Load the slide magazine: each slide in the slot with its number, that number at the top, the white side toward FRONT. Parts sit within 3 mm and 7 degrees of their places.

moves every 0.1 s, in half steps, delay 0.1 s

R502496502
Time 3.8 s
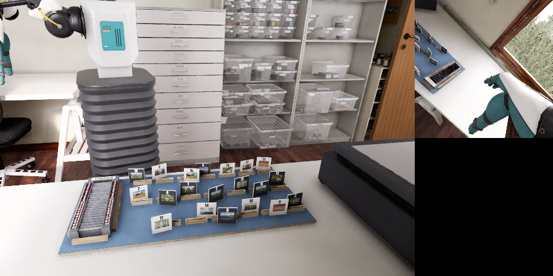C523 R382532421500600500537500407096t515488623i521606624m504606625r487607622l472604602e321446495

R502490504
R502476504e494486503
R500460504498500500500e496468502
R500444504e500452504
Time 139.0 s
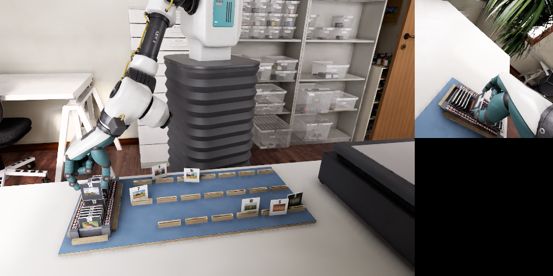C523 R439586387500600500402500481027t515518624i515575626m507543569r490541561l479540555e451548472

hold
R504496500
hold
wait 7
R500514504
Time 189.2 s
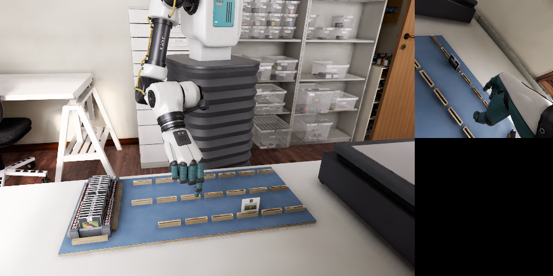C523 R498591396499600500557500418036t515512625i515581626m506543574r490541566l479539559e459557489

R588498498502420500500
R590496496500416498500
R588496496500418498500
R584498498500420500500
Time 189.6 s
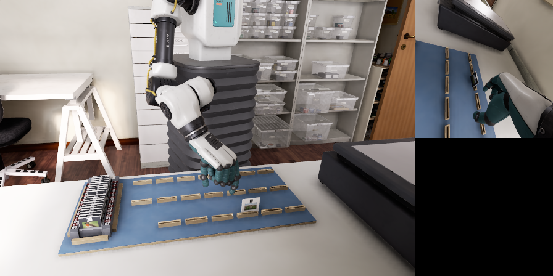C523 R516591395500600500592500462036t515512625i515581626m506543574r490541566l479539559e471554477

R578500499500426500500
R560500499500444500500
R538502500500464500500
R520506502
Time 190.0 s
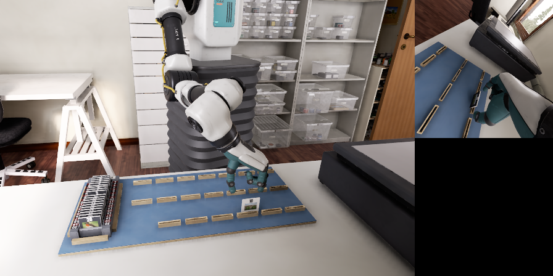C523 R532592394500600500599500512036t515512625i515581626m506543574r490541566l479539559e487545464

R508506501
R504504500498500500500
R504500500
hold
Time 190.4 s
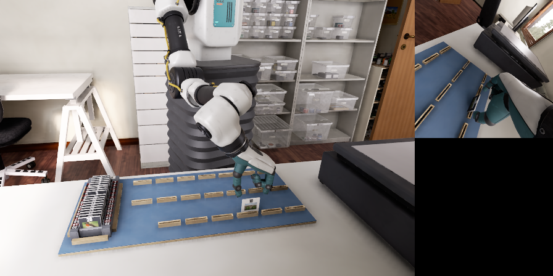C523 R534594394500600500598500519036t515512625i515581626m506543574r490541566l479539559e490542461

R500498502
hold
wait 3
R500496504
hold
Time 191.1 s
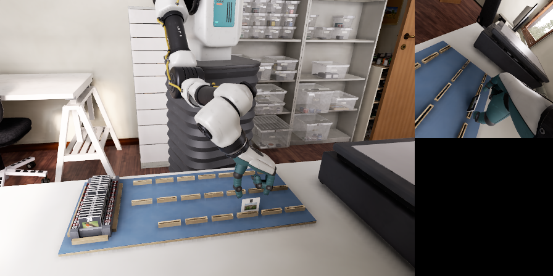C523 R535594393500600500598500520036t515512625i515581626m506543574r490541566l479539559e491542461

hold
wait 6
R500512504
R498528504
R498530504
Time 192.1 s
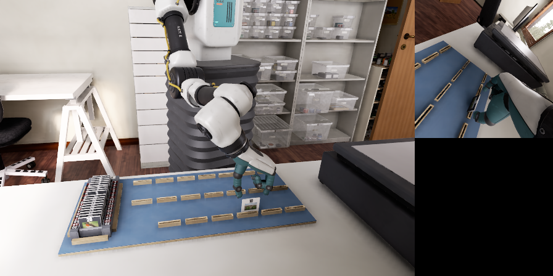C523 R535595394500600500598500520036t515512625i515581626m506543574r490541566l479539559e491542462

R498522502t500505500i500495500
R500510502
Ri500494500
Rt500504500
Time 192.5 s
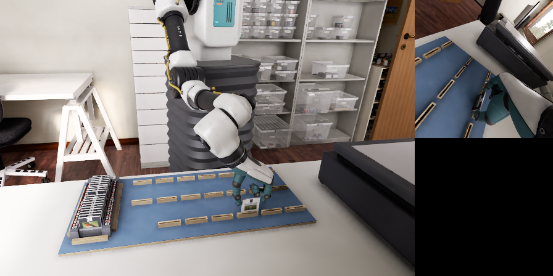C523 R534601394500600500598500520030t515515625i515578626m506543574r490541566l479539559e491542461

Ri500494499m500500499r500500499
Rt501504499m500500497r500500497l500500498
R500494502t501505499i501493499
R500478502i501495499m500500497r500500497l500500497
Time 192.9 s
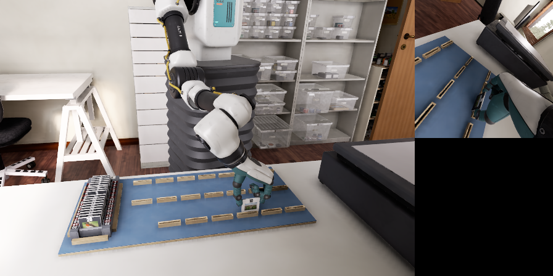C523 R534601394500600500598500519028t515516625i515575626m506543573r490541565l479539559e491542461

R498460502500502500500m500500497
R482444502500518500500r499501498l500501498
R460438503500538500500
R438450505500556500500
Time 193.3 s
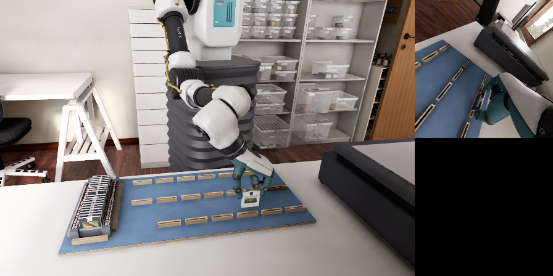C523 R533594394500600500599500515027t515517624i515574625m506544569r490541562l479540556e488544463

R426466505500568500500
R420480505502576500500
R418484503500578498500
R420488503500578500500
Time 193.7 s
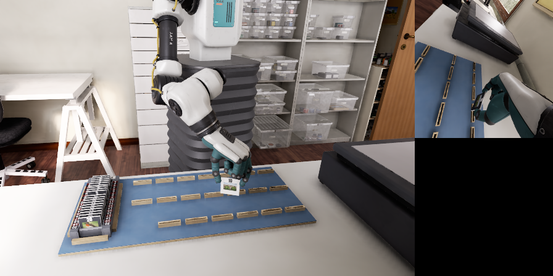C523 R518586394500600500595500469027t515517624i515574625m506543569r490541561l478540555e473552474

R422492505500576500500
R422494505500576500500
R422494503500574500500
R420496503500576502500
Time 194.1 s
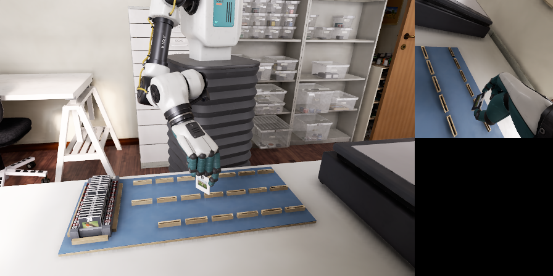C523 R502585395500600500565500424027t515517624i515574625m506543569r490541561l478540555e460556485

R422498503500576502500
R422498503500576500500
R418498503500578500500
R414498504500582502500
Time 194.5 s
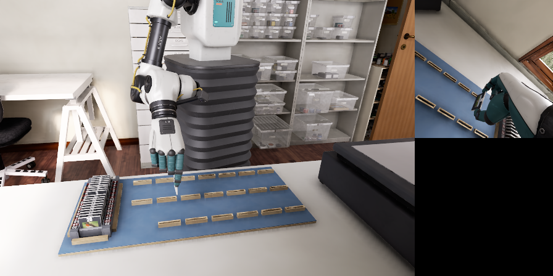C523 R485585395501600500516500401027t515517624i515574625m506543569r490541561l478540555e453556492

R412500502502586502500
R410500502502588502500
R410498502502588502500
R406498503500590502500
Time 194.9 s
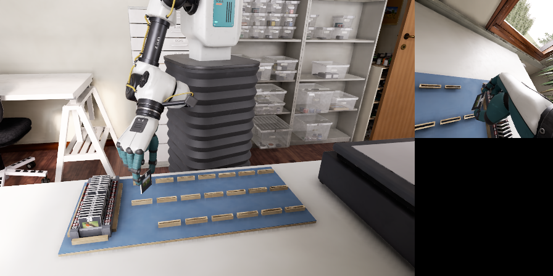C523 R466585396501600500458500409027t515517624i515574625m506543569r490541561l478540555e449555492

R408498503500590502500
R412500502502586500500
R422498503502576500500
R440498503502558502500
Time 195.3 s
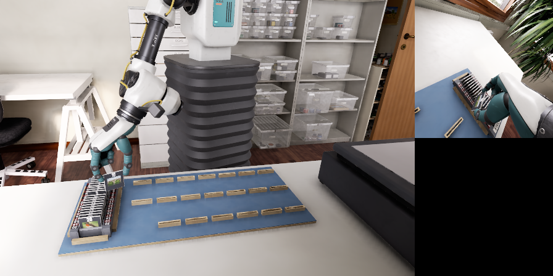C523 R447585396501600499412500452027t515517624i515574625m506543569r490541561l478540555e446552485

R462498502502538502500
R482502502500520500500t499505500
R493504505
R497504506
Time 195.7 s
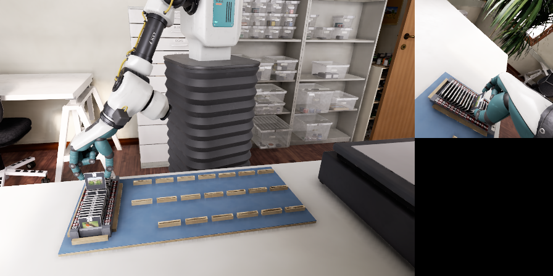C523 R438585396500600500402500481027t515517624i515574625m506543569r490541561l478540555e444549479

R498502504
hold
hold
hold
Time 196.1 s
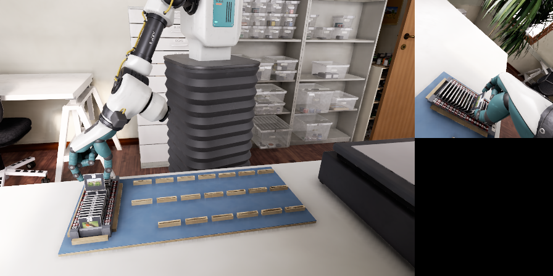C523 R437586397500600500402500481027t514517625i515574625m506543569r490541561l478540555e443549480

hold
hold
R502512500
R502528500502502500500
R502536502t501505499
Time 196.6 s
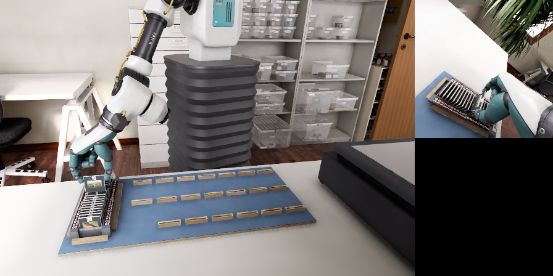C523 R437589396500600500402500481027t514517625i515574625m506543569r490541561l478540555e444549480

R502536502
R502536502
R500532502
R500522502
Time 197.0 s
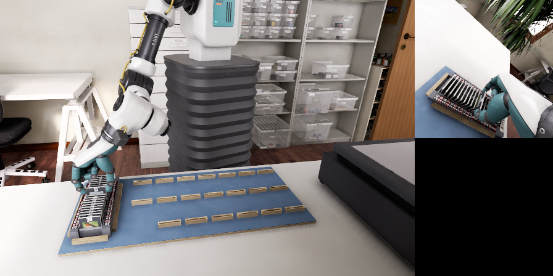C523 R437597396501600501402501482027t515517624i515574625m506543569r490541561l478540555e447551481

R500512502
R502504500
hold
hold
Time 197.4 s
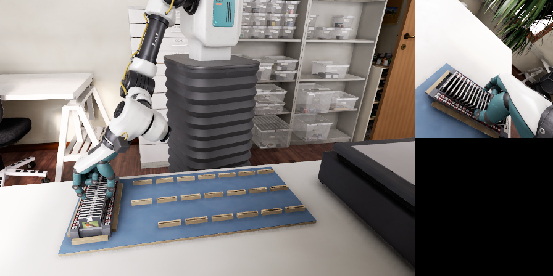C523 R437600396501600501402501482027t515517624i515574625m506543569r490541561l478540555e448551481

R500496502
hold
Rt501503500i500498500
R502494502t500501500i500499500
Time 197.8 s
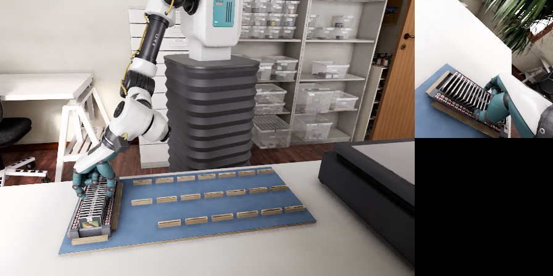C523 R437600396501600501402501482027t515517624i515574625m506543569r490541561l478540555e448551481

R502492502t500498500i500502500
R500490502t500496500i500504500
R500480502t500496500
R502464502t500498500i500503500m500500501r500500501l500500501
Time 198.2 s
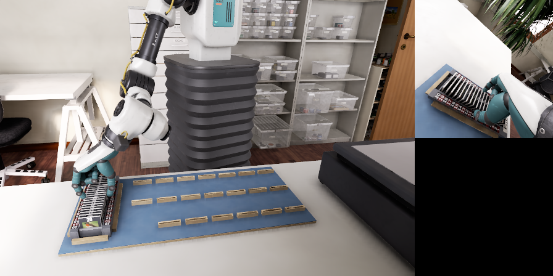C523 R437599396501600501402501482032t515514624i515578625m506543569r490541561l478540555e448551481

R502442502t500497500i500505500m500500503r500500502l500499502
R504422502500498500500m500500504r500499503l501499503
R521416506500488500500t500495500i500506500m500500504r500499503l501499503
R550420510500472500500r500500502
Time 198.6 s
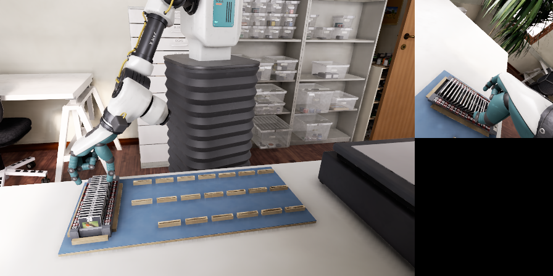C523 R438586396500600500402500480037t515511624i515583625m506543572r490541564l479539558e445549480

R581440519500454500500t500495500i500505500r500500502
R609462524500438500500m500500501
R622484524500432500500t500495500i500505500
R617494523500434500500i500503500
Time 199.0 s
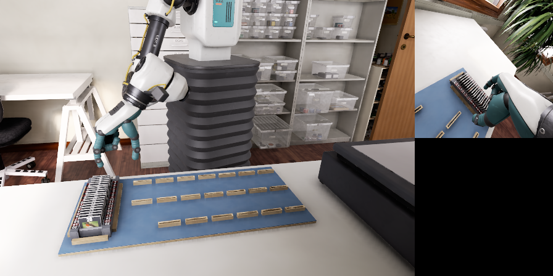C523 R456576400500600500415500447045t515506624i515588625m506543574r490540566l479539559e449553484

R597498519498444500500t500495500i500505500
R566498515498462500500i500503500
R537498508500478500500
hold
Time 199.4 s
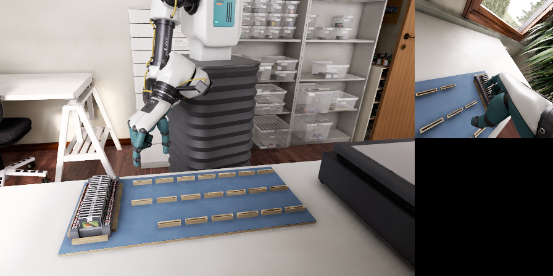C523 R473576403500600500438500422053t515501624i515593625m506543574r490540566l479539559e463558493

R504498502
hold
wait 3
R502498500
hold
